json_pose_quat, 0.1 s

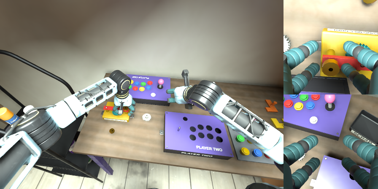R 492 -209 218, 65 4 -76, 6 -100 0, 33, tips 19 -25 131, 19 24 131, -19 24 131, -19 -24 131. L 521 31 83, 0 0 -100, 16 99 0, 32, tips 18 24 131, 19 -24 131, -19 -24 131, -19 24 131. Base. Head -7 50. Camera 130 -10 681, 63 -8 -77, -12 -99 0
{"right": {"position": [0.492, -0.209, 0.218], "rotation": [0.011, -0.936, -0.028, -0.350], "gripper": 0.033, "thumb": [0.019, -0.025, 0.131], "index": [0.019, 0.024, 0.131], "middle": [-0.019, 0.024, 0.131], "ring": [-0.019, -0.024, 0.131]}, "left": {"position": [0.521, 0.031, 0.083], "rotation": [0.001, 0.080, 0.997, 0.002], "gripper": 0.032, "thumb": [0.018, 0.024, 0.131], "index": [0.019, -0.024, 0.131], "middle": [-0.019, -0.024, 0.131], "ring": [-0.019, 0.024, 0.131]}, "base": [0.000, 0.000, 0.000], "head": [-0.120, 0.879]}

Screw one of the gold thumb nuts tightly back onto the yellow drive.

{"right": {"middle": [-0.019, 0.024, 0.132]}, "left": {"position": [0.522, 0.019, 0.083], "rotation": [0.000, -0.265, 0.964, 0.003], "middle": [-0.019, -0.024, 0.130], "ring": [-0.019, 0.023, 0.131]}}
